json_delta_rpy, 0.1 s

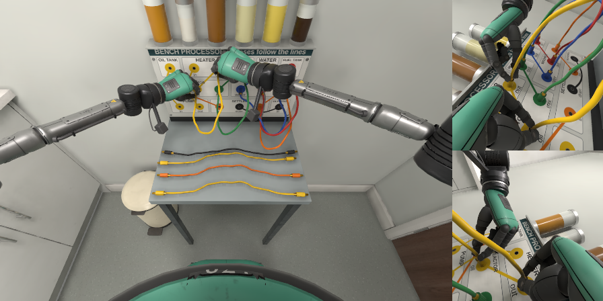R 644 23 249, 74 35 -57, 5 82 57, 0, tips 16 39 124, 16 57 125, 6 44 65, -10 42 58, -22 41 52. L 645 108 174, 66 -27 -70, -25 80 -55, 0, tips 16 -36 125, 17 -54 125, 6 -44 68, -10 -41 61, -21 -40 55. Base. Head 0 50. Camera 98 0 578, 60 0 -80, 0 -100 0

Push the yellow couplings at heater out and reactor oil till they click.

{"right": {"grip": 0.10, "thumb": {"thumb_x": -0.2, "thumb_y": -2.5, "thumb_z": -0.3}, "index": {"index_x": -0.2, "index_y": 2.2, "index_z": -0.4}}, "left": {"grip": 0.10, "thumb": {"thumb_x": -0.1, "thumb_y": 1.9, "thumb_z": -0.4}, "index": {"index_x": -0.2, "index_y": -2.9, "index_z": -0.3}}, "base": {"forward": 0.4, "left": 0.0, "turn_left": 0.0}}
